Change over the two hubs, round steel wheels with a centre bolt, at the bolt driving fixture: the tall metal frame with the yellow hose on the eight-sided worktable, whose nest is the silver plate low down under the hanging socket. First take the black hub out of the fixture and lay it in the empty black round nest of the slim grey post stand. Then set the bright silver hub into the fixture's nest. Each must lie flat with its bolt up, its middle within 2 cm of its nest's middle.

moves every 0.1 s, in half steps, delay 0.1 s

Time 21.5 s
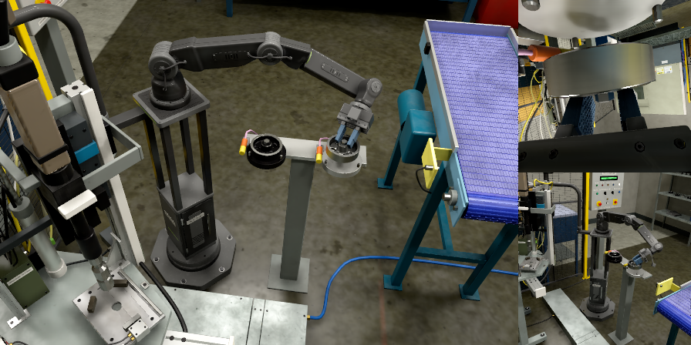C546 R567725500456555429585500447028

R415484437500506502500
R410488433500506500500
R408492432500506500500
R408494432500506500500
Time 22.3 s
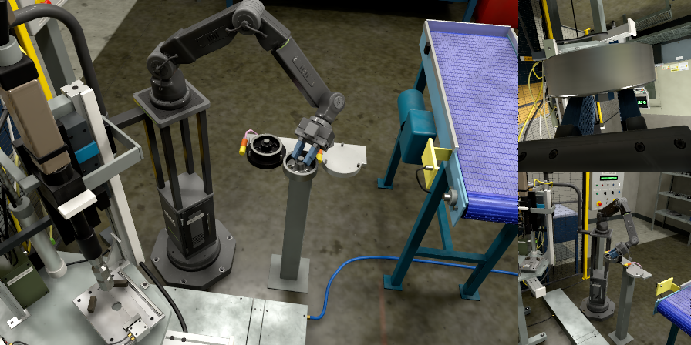C546 R529722472451555432581499441028

R410500431500506502500
R410500431500506500500
R410502431500506500500
R410502431
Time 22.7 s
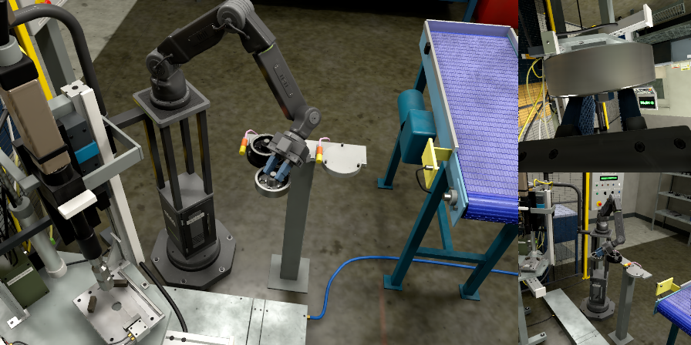C546 R510723457448555434579500438028

R410502431498504502500
R410502429498506500500
R410502429500506500500
R410502431500506500500
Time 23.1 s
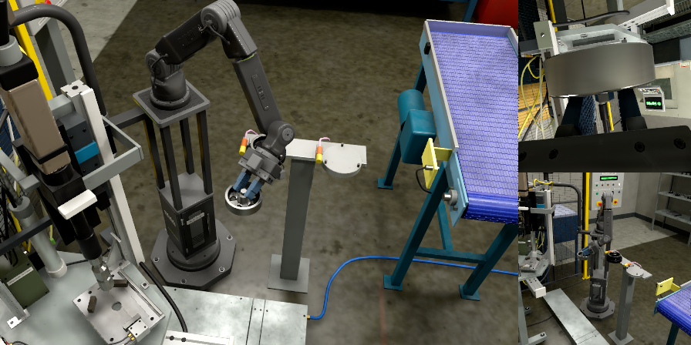C546 R490725442446555436576500436028

R410502429
R410502429498504502500
R412504427498506502500
R415506425
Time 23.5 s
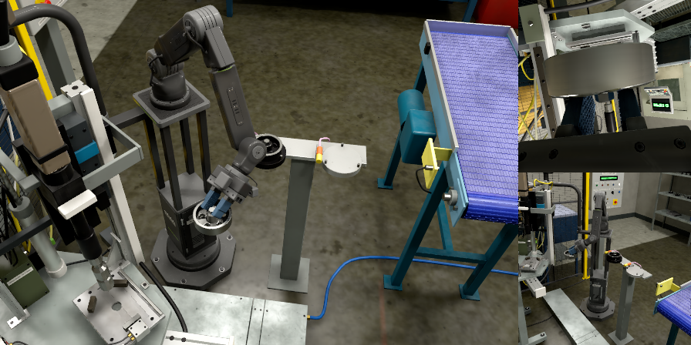C546 R470727428444555438574500433028

R415508423500504500500
R417508420
R419508420
R422510418
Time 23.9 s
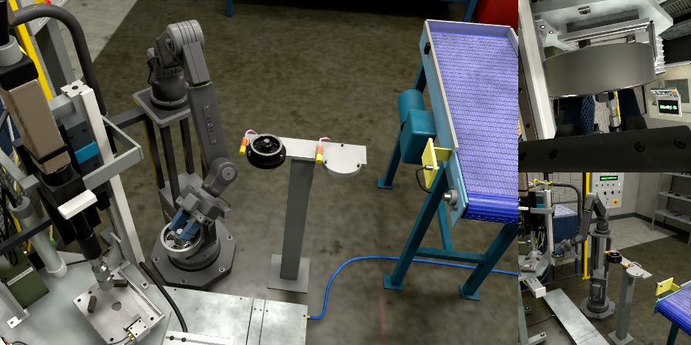C546 R452730412443555440573500431028

R424512415
R424514417
R431514422
R440514429
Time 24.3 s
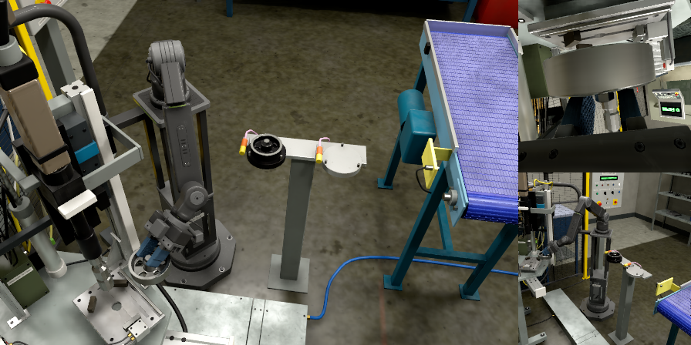C546 R437733397442555440573500431028

R454512444
R466510460
R483502476
hold
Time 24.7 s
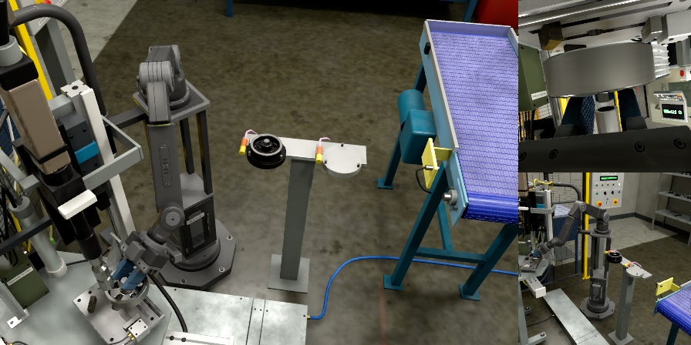C546 R426738385443555440573500431028

hold
hold
hold
hold
hold
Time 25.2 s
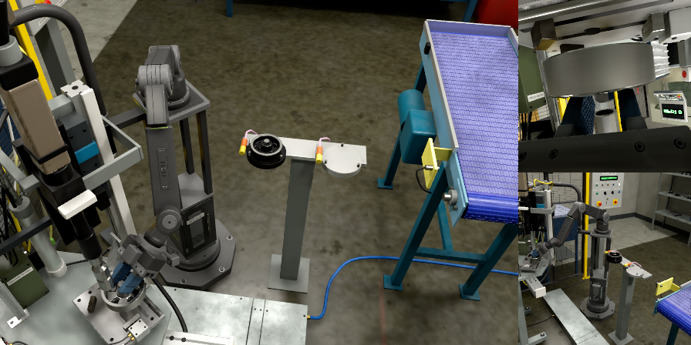C546 R425737384443555439573500431028

hold
R502494500
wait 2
R500496500
hold
R497500496
R488504487
R481510482
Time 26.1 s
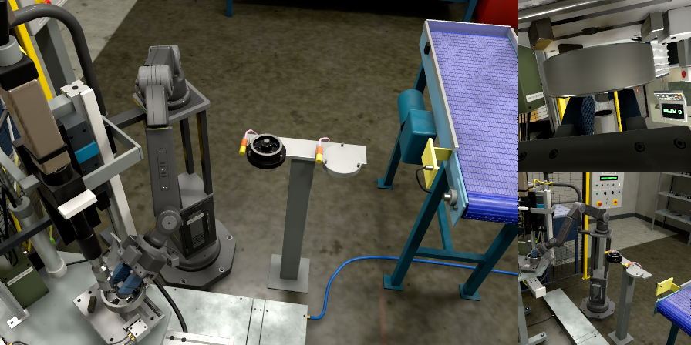C546 R425737384443555439573500431028

R479514481
R486516484498500500500
R491518491
R497520496
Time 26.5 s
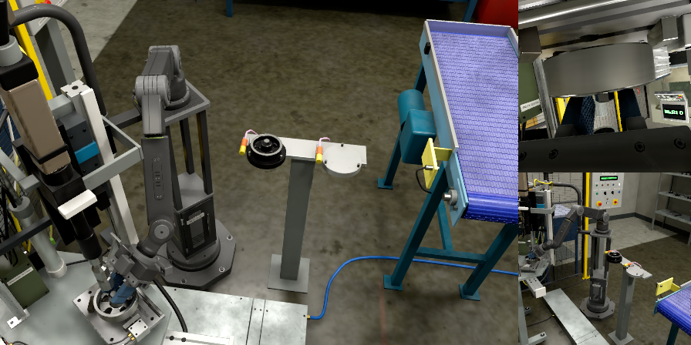C546 R421741380442555439572500431028

R500522498
R500516498
R498508500
hold
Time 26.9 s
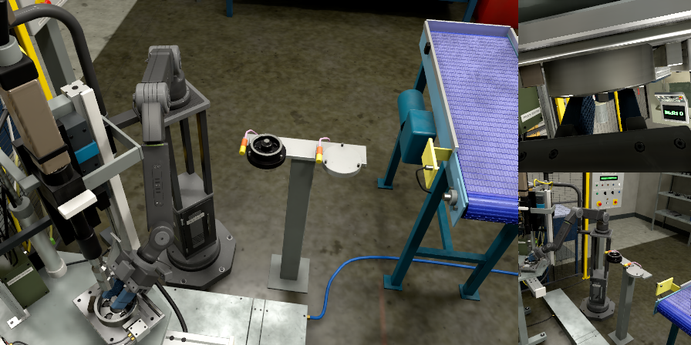C546 R420746379442554439572500431028

hold
R500502500500500500519
hold
hold
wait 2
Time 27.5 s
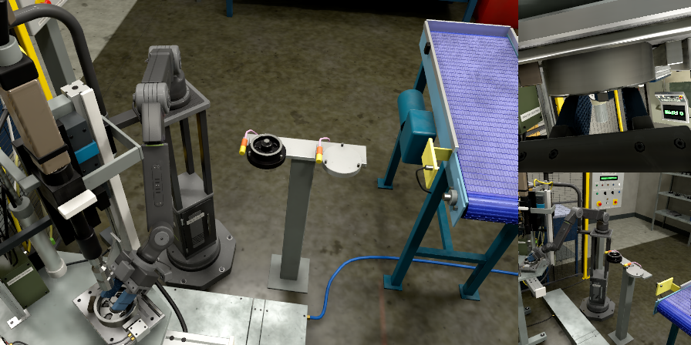C546 R420746379442554439572500431040

hold
R505498507
R517484518
R531470532503500496500
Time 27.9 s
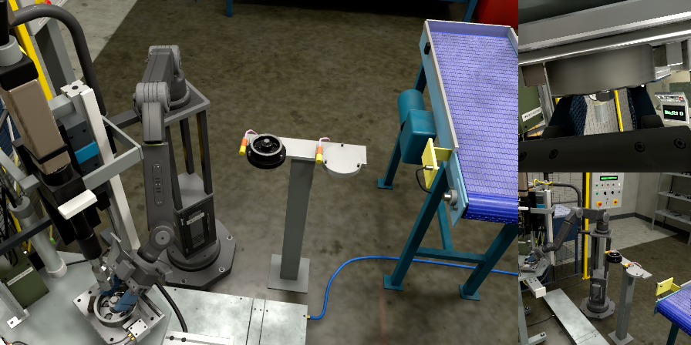C546 R421745380442554439572500431047

R545466548513500488500
R554468559520500481500
R559472561525500478500
R556476559529500476500
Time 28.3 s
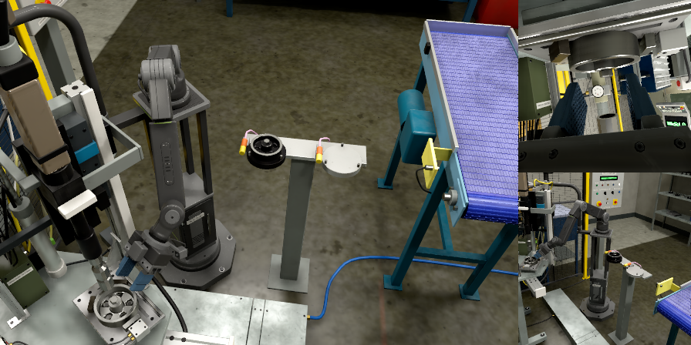C546 R433738392449568446573500431047

R554480557529500474500
R547482552525502476500
R538486539520500483500
R524492525513500490500
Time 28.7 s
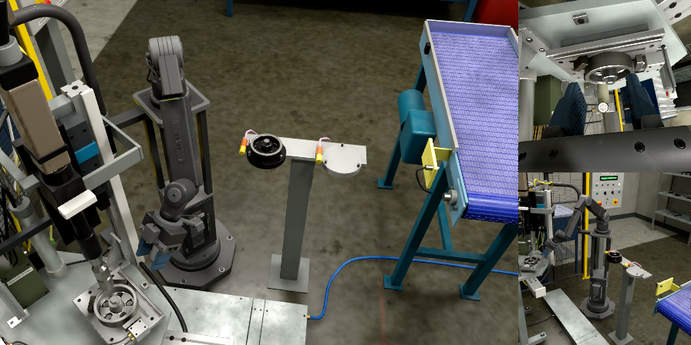C546 R443734402462583459572500431047

R510498511505500495500
R504500503502500498500
hold
hold
